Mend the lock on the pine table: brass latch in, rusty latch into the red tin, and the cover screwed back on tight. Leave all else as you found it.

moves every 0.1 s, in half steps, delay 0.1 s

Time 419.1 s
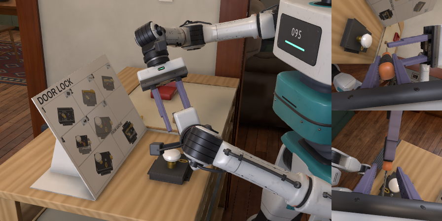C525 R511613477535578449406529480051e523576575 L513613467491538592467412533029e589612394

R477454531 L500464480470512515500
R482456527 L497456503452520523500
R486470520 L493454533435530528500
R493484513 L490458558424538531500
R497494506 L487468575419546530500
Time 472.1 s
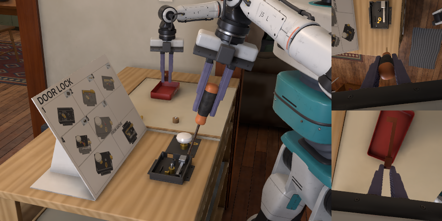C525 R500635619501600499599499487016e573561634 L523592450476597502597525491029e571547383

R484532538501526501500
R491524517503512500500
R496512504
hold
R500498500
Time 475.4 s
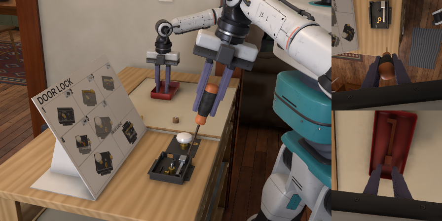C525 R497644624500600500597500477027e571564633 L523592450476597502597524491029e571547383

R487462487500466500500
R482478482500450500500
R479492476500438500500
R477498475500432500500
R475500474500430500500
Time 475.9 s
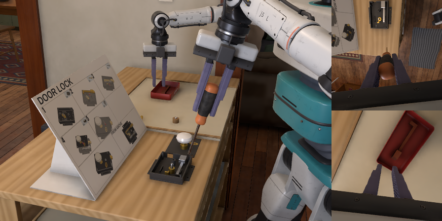C525 R492639618500600500596500526027e567566631 L523592450476597502597524491029e571547383

R475502474500428500500
R476502473500428500500e473504487
R475500474501430501500e476504487
R475498474501430501500
R477502475500428500500
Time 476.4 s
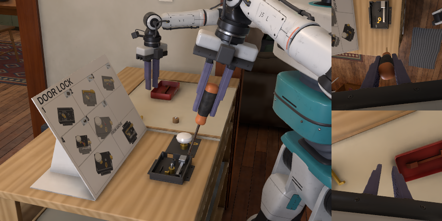C525 R486639611500600500558500582027e559569627 L523592450476597502597524491029e571547383

R476502476500428500500
R475500474500430500500
R476500473500430500500
R476502473500428500500
R476500476500428500500
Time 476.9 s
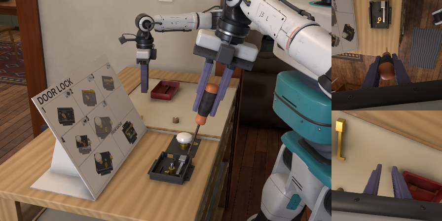C525 R479639604500600500492500600027e551572621 L523592450476597502597524491029e571547383

R476500476500430503500
R476502473500430503500
R476500473500428500500
R475500474500428500500
R475500474500430500500
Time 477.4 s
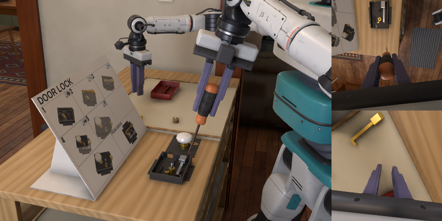C525 R472639596500600500431500572027e545573616 L523592450476597502597524491029e571547383

R476500473500430500500
R477500475501428501500
R476502476501428501500
R475500474500430500500
R476500473500428500500
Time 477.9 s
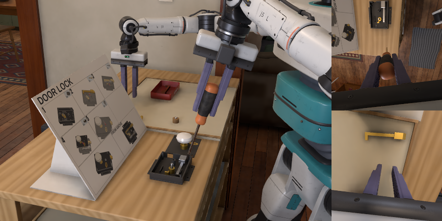C525 R465640589500600500401500512027e538573608 L523592450476597502597524491029e571547383

R476500473500428500500
R475500474499430501500
R475502474499430501500
R476502476501428501500
R476500476501428501500
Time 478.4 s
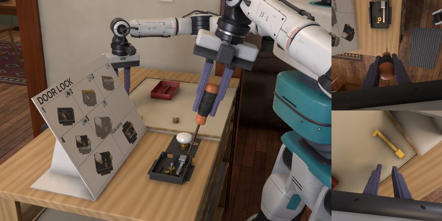C525 R459640582500600500416500446027e532572600 L523592450476597502597524491029e571547383

R475500474501428501500
R476500473500430500500
R477504475500432500500
R477508477501440501500
R483514483501452501500
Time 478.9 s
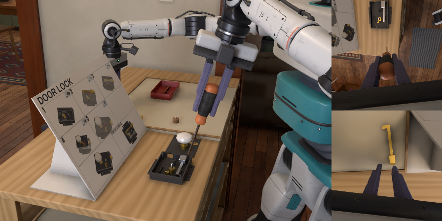C525 R452641575500600500466500406027e526571589 L523592450476597502597524491029e571547383

R490516490500470500500
R494514494500484500500
R497508497
hold
hold
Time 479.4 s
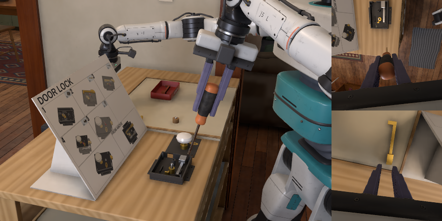C525 R451644573500600500481500402027e524572585 L523592450476597502597524491029e571547383

R501502499
R500506497499498501500
R499512496
R500518494500498500500
R500524494
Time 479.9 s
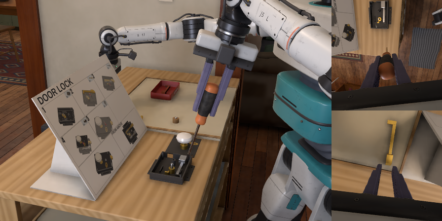C525 R451646572500600500482500402027e525573585 L523592450476597502597524491029e571547383

R500526497
R500524500
R500522500
R499514499
R499508499
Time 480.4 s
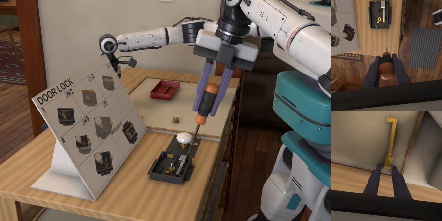C525 R451652572500600500482500402027e524575582 L523592450476597502597524491029e571547383

hold
hold
R499500501500500500473
hold
R500498500
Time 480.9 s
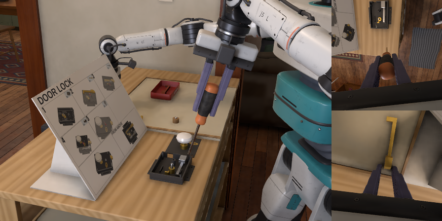C525 R450653572500600500482500402027e524576582 L523592450476597502597524491029e571547383

hold
hold
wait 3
R500496500
R500488500
R500472500
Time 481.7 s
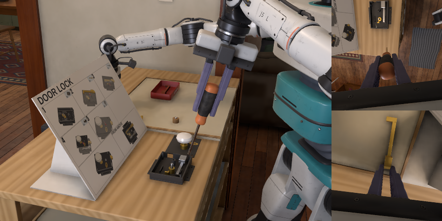C525 R450652572500600500482500402016e524575583 L523592450476597502597524491029e571547383

R503458500
R507444496500502500500
R514440492500506500500
R530448479499512499500
R550462462499520499500
